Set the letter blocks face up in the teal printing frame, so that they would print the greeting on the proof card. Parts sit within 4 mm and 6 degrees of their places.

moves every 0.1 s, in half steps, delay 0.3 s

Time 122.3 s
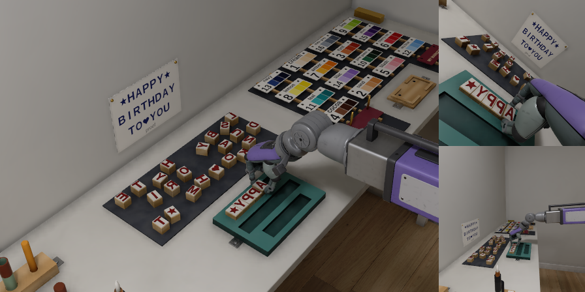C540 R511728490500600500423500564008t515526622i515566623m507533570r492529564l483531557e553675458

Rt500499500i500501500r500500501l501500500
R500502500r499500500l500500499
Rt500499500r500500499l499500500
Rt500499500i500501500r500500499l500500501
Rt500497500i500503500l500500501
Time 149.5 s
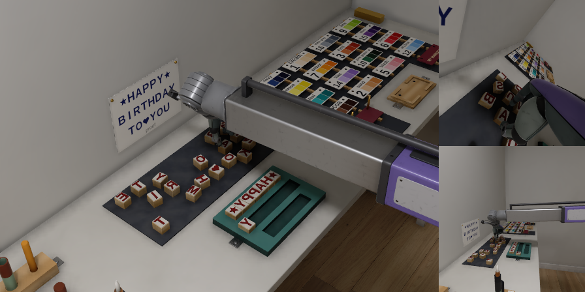C540 R491724529500600500561500579018t515522622i515573623m506536587r492531578l482532570e497672490

R500512500502498501500
R500524500502494501500
R500530500
R501524498
R503514500
hold
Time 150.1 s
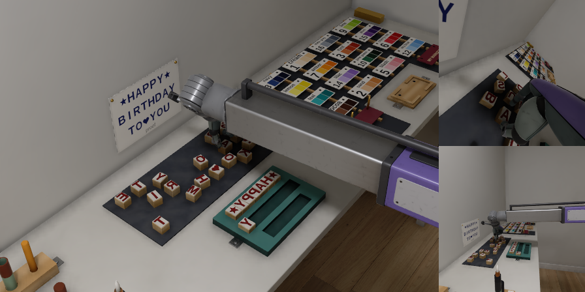C540 R491727530500600500559500581018t515522622i515573623m506536587r492531578l482532570e497676489

hold
hold
Rt500501500i500495500
Rt500504500i500491499
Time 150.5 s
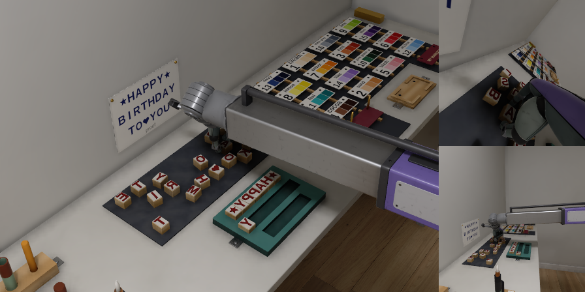C540 R491730530500600500559500581018t515522622i515573623m506536587r492531578l482532570e498678489

hold
Rt500504500i501494499
Rt500502499i500499500
Rt501507498i501495499m500499498r500499498l501500499
Rt501511497i501490498m500498496r500499496l501499496
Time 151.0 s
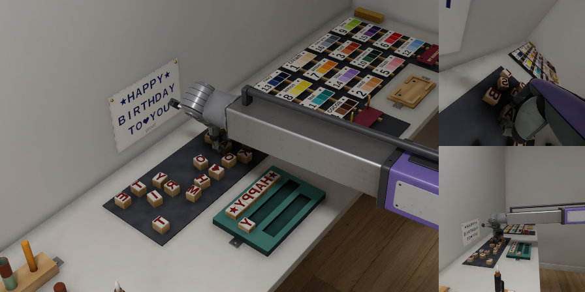C540 R491730530500600500559500581012t515524622i515566623m506536587r492531578l482532570e498678489

Rt501511497i502488498m500498496l502499496
Rm500498496r500499496l502499496
R501490498t501511497m500498496r500499496l502500496
R501480498m500498496r500499496l501499496
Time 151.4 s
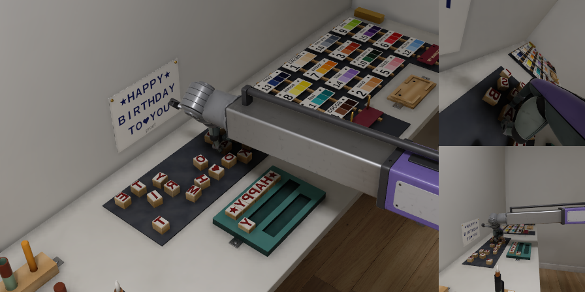C540 R491730530500600500559500581010t515525621i515566622m506535584r492531576l482532568e498678489

R502462497500498500500i501490498m500499496r500499496l501499496
R506450492500494500500m501499496r500499496l500499496
R512450467500476500500m501499496r500499496
R519462437500458500500m500499496r500499496l500500498
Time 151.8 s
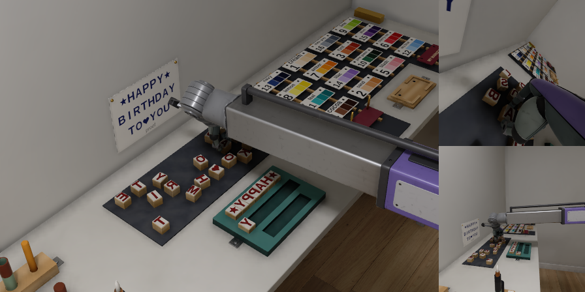C540 R491728529500600500559500581009t515525621i516565623m506533580r492529572l484531563e498675489

R523478413500442500500m500499496r500499496l500501498
R525488407499436502500
R526494406499434502500m500500497r500500497
R528496404500434500500
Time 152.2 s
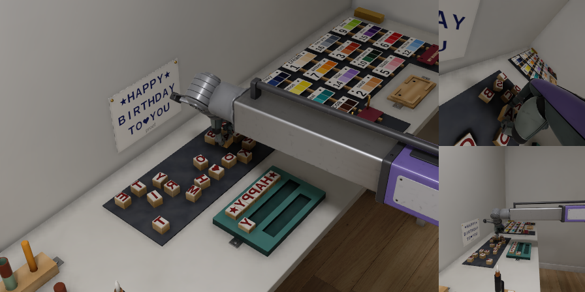C540 R493720521500600500542500591008t515525621i516565623m507532575r492528568l483530559e507669477

R526498403500436500500
R527498401500434500500m500501498r500501498l501500500
R528498404499434502500
R528498404499434502500
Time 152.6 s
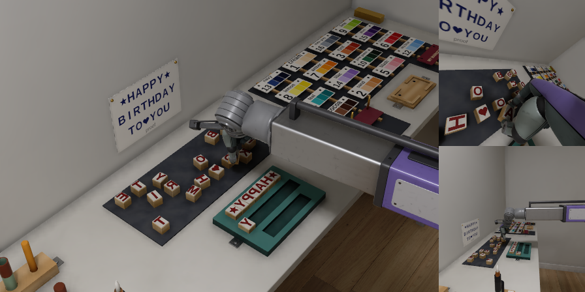C540 R497719503500600500500500600008t515525621i516565623m507532572r492528565l483531557e524668459

R526500406499434502500
R525502404499436502500
R523504413497442500500
R520508428497450500500
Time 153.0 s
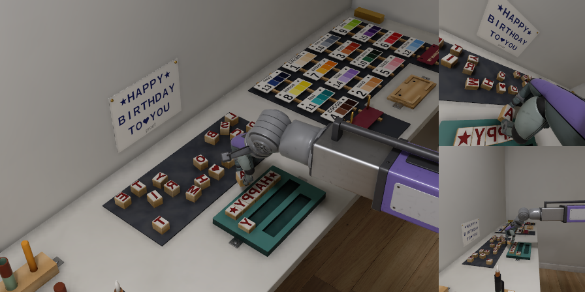C540 R502719485500600501458499591009t515525621i516565623m507533570r492529565l484531557e540668446

R514512451497464500500
R510512470497478500500
R505508486498490499500
hold
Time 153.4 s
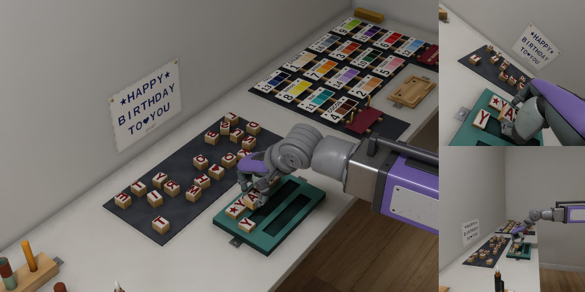C540 R506720469500600501428499569009t515525621i516565623m507533570r492529565l484531557e551669438

hold
R502498501499500502500
hold
hold
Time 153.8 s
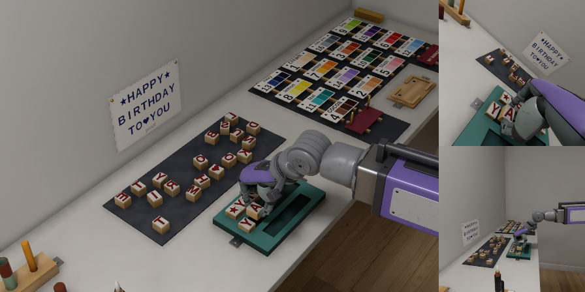C540 R506722466500600500423500564009t515525621i516565623m507533570r492529565l484531557e551670438

R502510501
R500522503
R500526503
R502522501
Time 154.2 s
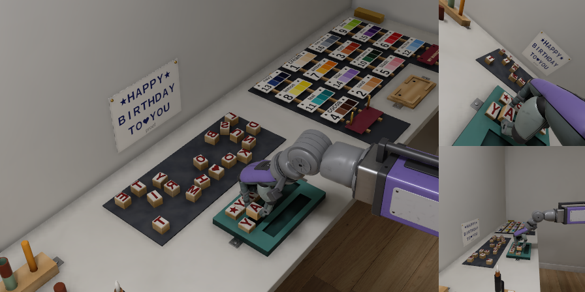C540 R506722466500600500423500564009t515525621i516565623m507533570r492529565l483531557e552671438

R503516500
R501512498
hold
R500502500
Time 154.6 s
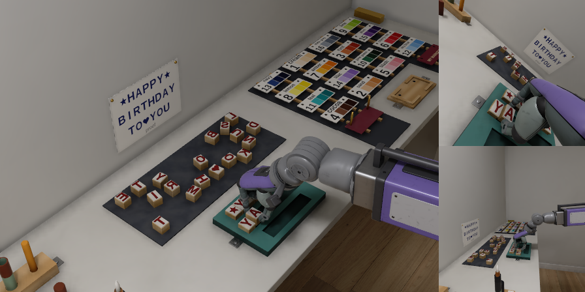C540 R506727467500600500423500564009t515525621i516565623m507533570r492529565l483531557e551674438

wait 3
R501502498t501506499i501495499
R501506498t500501500i500501500r500500501
R501506498t500499500r500500501
Rt500499500r500500499
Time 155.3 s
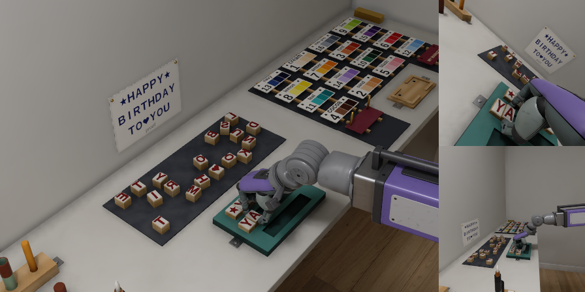C540 R506728466500600500423500564009t515525621i516565623m507533570r492529565l483531557e551675438

Rt500498500i499500500r500500499
Ri500501500
R504500498t500495500i500503500
R507500497
R507498497t501494500
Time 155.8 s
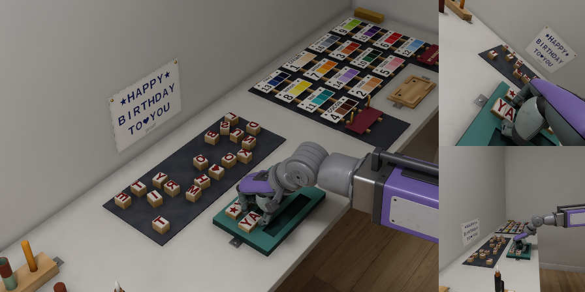C540 R506729466500600500423500564011t515524621i515568623m507533570r493529565l484531557e551676438

R507496497
R504486498t501496501
R503474502t500501501
R503462517t500503500
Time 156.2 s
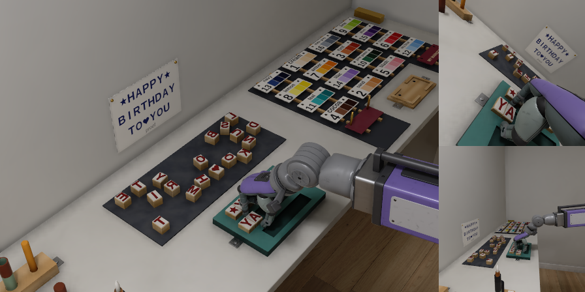C540 R507729466500600500423500564017t515519621i515571623m507533570r493529565l484531557e552676437

R503460537t499504500i500502500m500500506r499501505l499500504
R502468568500498500500m500501506r499501506l499500505
R504484594m499502511l499501510
R504494614500498500500m500501506r500501503l500500505
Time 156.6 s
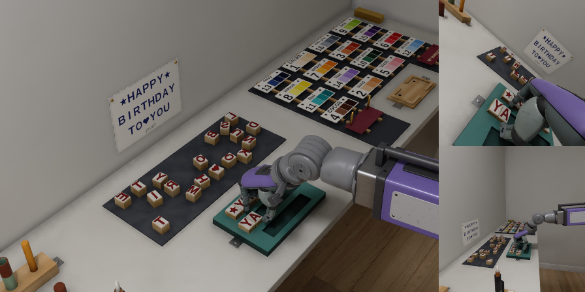C540 R507723468500600500423500564016t516520622i515571623m507533571r492529566l483531557e552671440

R505498620500498500500m500501503r500501503
R506498621m500501503r500501503l500500505
R506498621502498501500
R506498621502496501500r499501503
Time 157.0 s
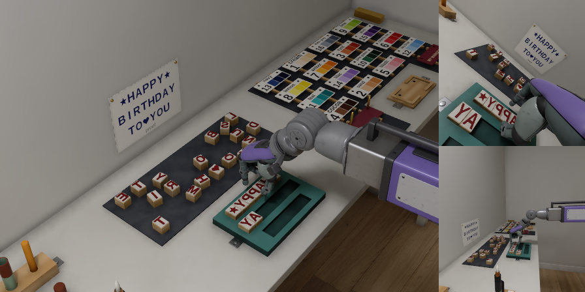C540 R507721488500600499422501563016t515522622i515573623m507534580r492530573l482531565e550670457

R505498622m500502505r499501503l500501502
R505498620l500501502
R505498620502498501500r500500501
R506500618
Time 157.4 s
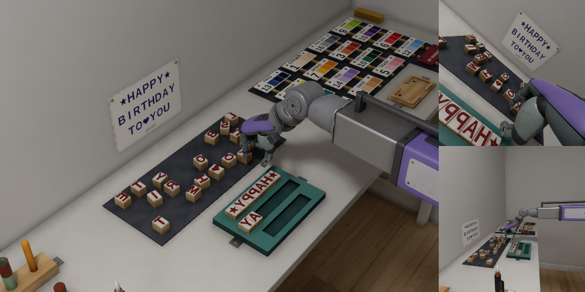C540 R508721511500600499421500561017t515522622i515573623m507535583r491531577l482531569e549670479

R506500618502498501500l501501501
R504504607
R504508587500498500500
R504512560
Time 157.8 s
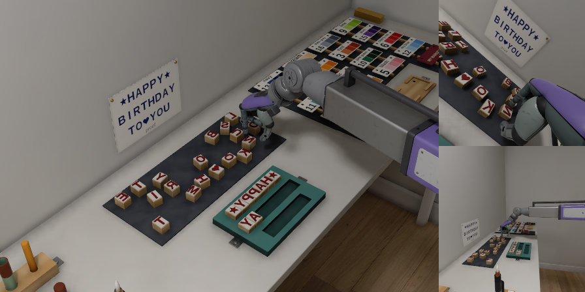C540 R509721535500600499420500560018t515522622i515573623m507536587r491532578l482532570e549670501

R504510535
R504506515
hold
hold
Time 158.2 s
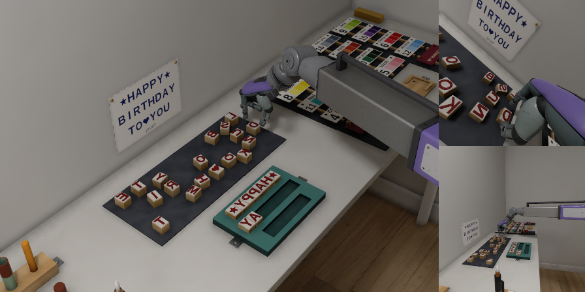C540 R509724548500600499419501559018t515522622i515573623m507537587r491531578l482532570e548672514

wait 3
R501496498
hold
hold
R501498498
hold
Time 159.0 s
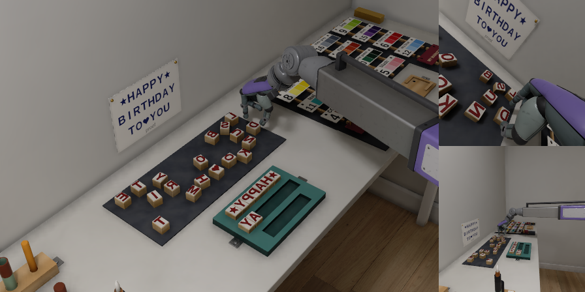C540 R509724548500600499419500559018t515522622i515573623m507537587r491531578l482532570e548672514

hold
R501510498
R501524498502502501500
R501530498
R503524500
R503514500
hold
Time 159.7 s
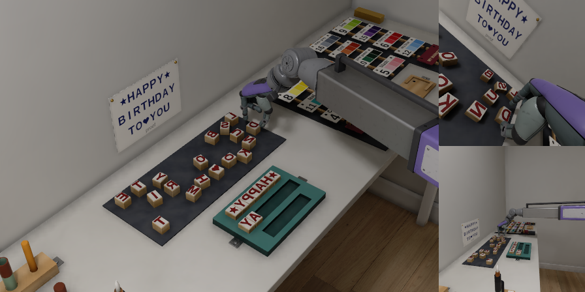C540 R509727548499600500420500560018t515522622i515573623m507537587r491531578l482532570e548676514

hold
hold
Rt500503500i500492499
Rt500504500i500490499
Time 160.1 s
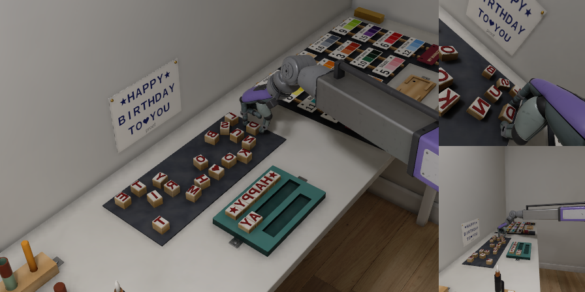C540 R509730548499600500420500560018t515522622i515573623m507537587r491531578l482532570e548678514

Rt500504500i500492499
Rt500499500i500501500
Rt500505499i500498500m500499499r500500499
Rt501510498i501493499m500498496r500499496l501499497
Rt501512497i502488498
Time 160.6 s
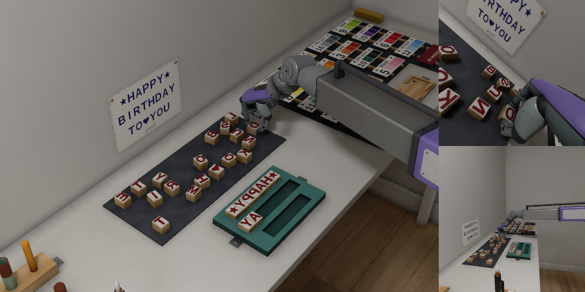C540 R509730548499600500420500560013t515523622i515566623m507537587r491531578l482532570e548678514

Rm500498496r500499496l502499496
R501494498t501512497i502486497m500498496r500499496l502500496
R501486498m500498496r500499496l502500496
R502472497m500499496r500499496l501499496
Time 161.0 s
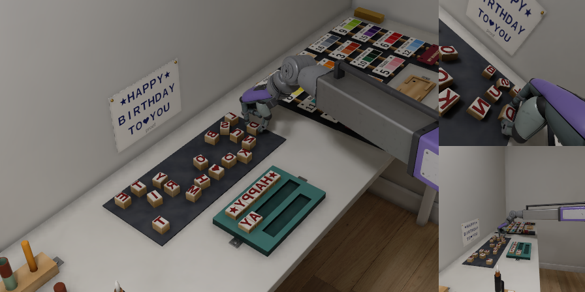C540 R509730548499600500420500560010t515526622i515566623m507535583r491531576l482531568e548678514

R504454495i502488498m500499496r500499496l501499496
R503448475m500499496r500499496l500499496
R502454442500502500500m500499496r500499496
R503470411m500499496r500499496l500500498
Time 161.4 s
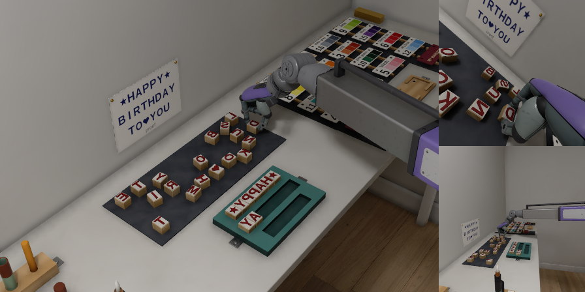C540 R509727548499600500420499560009t515525622i515565623m507533579r492530572l484530562e548674513

R504484389m500500496r500500496
R504492382498502499500
R504496379m500500497r500500496l500501499
R504498379500502500500
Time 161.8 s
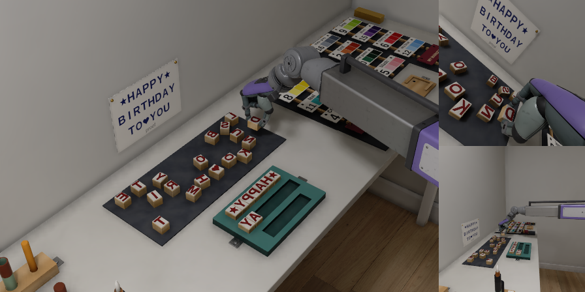C540 R509719536499600500420499561008t515525622i516565623m507532574r492528568l483530558e549668499

R502498381500502500500
R502498381
R504498379498502499500
R504500379
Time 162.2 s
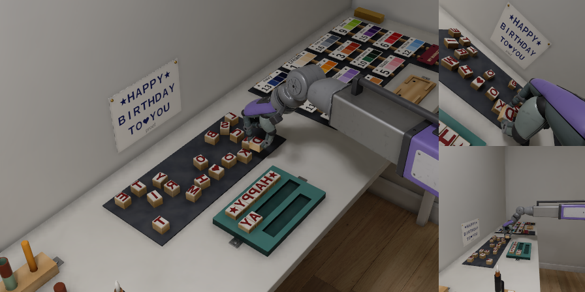C540 R510719513500600500421499562008t515525622i516565623m507532571r492528565l483531557e551668477

R504500382497502500500
R504502389499502502500
R504506402
R504510424500502500500t502513497m500501499r500501498
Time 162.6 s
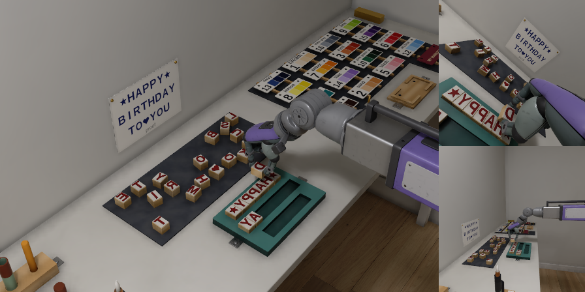C540 R510719490500600500422500563008t515525622i516565623m507532571r492528565l483531556e553668456

R502514452
R500510476
R501506491
hold
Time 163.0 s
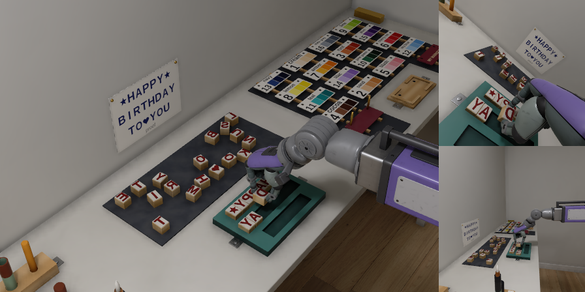C540 R510720473499600501423499564009t515525622i516565623m507532570r492529564l483531556e555670442

hold
hold
hold
hold
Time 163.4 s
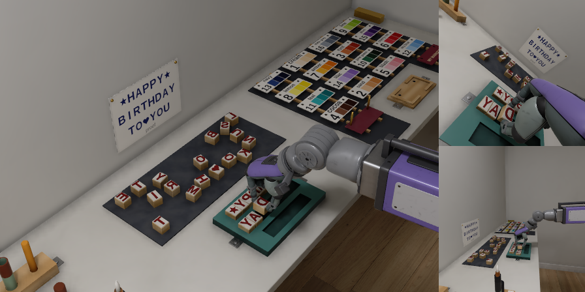C540 R510722471500600500423500564009t515524622i516564623m507533570r492529564l483531556e555671441

R503498502
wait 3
R500510503
R499520504
R499526504
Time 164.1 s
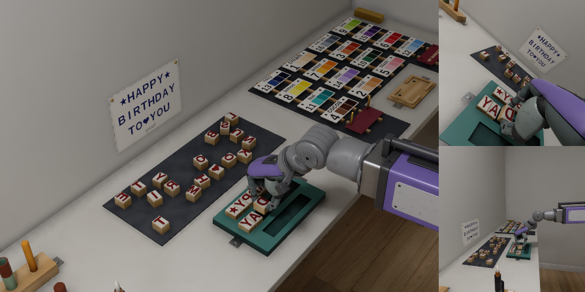C540 R510722471500600500423500564009t515524622i516564623m507533570r492529564l483531556e555670441

R500522503t503514496i501490498
R500516500
R501512498
hold
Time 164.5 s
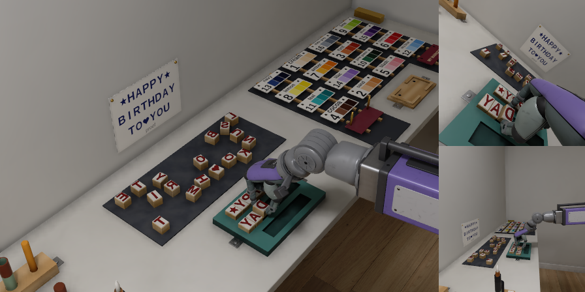C540 R510726472500600500423500564009t516524622i516564623m507533570r492529564l483531556e554674442

R500504500
hold
hold
hold
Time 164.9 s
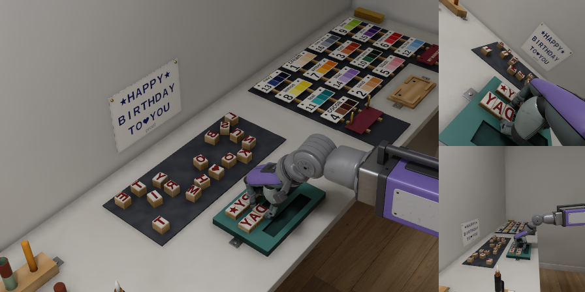C540 R510728471500600500423500564009t517524622i516564623m507533570r492529564l483531556e554675442

R500502500t500507498i500495499r500500499
R501506498t500499500i500499500r500500501l500500501
Ri500501500r499500500l499500500
Rr500500499l500500499
Rt501499500i500501500r500500499l501500500
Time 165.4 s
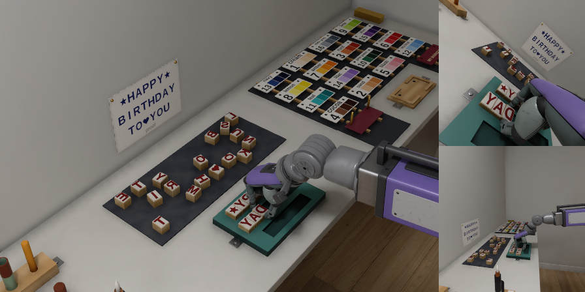C540 R510729471500600500423500564010t516524622i516564623m507533570r492529564l483531556e554676442

Rt501498500i500501500l501500500
R504502498t501493500i500505500m500500501r500500501l500500501
R505502496t500493501i499508500m500502505r499501505l500500506
R506500495t499493501i499506500m500501510r499501506l500501510
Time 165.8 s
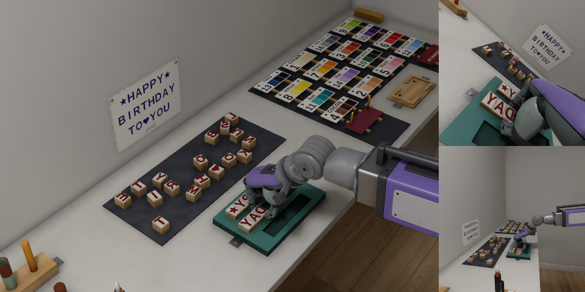C540 R510729471500600500423500564011t516524622i516567623m507533570r492529564l483531556e554676442

R505496496m499502512l500500506
R504488498t498494501m500501507r500500506l500501508
R502476501500498500500t499499500m500502505r500500505
R495464506500490500500t500503500m500501503r500500505l500501506
